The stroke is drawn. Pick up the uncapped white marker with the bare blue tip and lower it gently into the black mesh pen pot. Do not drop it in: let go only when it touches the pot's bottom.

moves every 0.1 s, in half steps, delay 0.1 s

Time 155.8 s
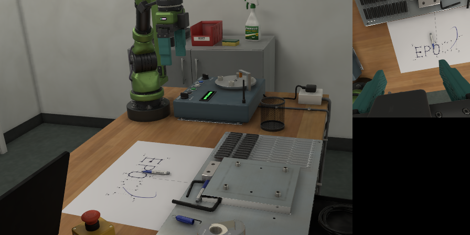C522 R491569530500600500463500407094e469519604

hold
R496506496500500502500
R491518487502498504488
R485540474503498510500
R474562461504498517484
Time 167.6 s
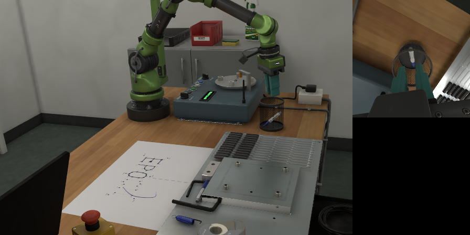C522 R570614580511599503526500403017e496528605

R500426500500498500540
R500446500500500500540
R500468500500500500540
R500486500500500500500
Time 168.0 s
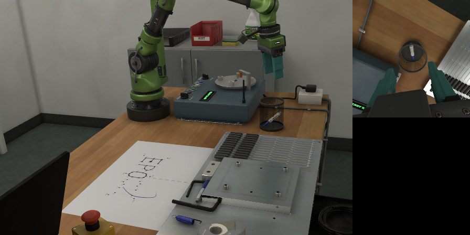C522 R570599580512599503527500404057e493526608

R500494500
hold
hold
hold
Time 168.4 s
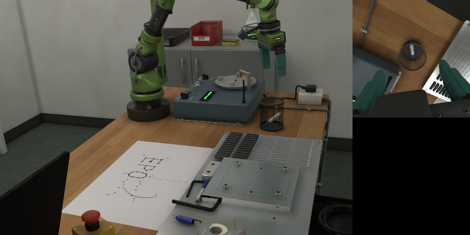C522 R570597580512599503527500404094e493525608

hold
hold
hold
hold
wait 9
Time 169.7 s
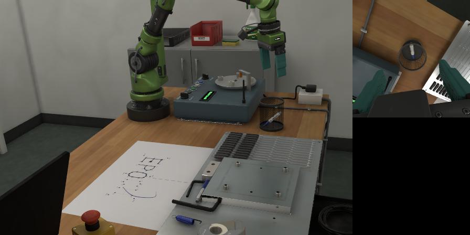C522 R570597580512599503527500404094e493525608

done
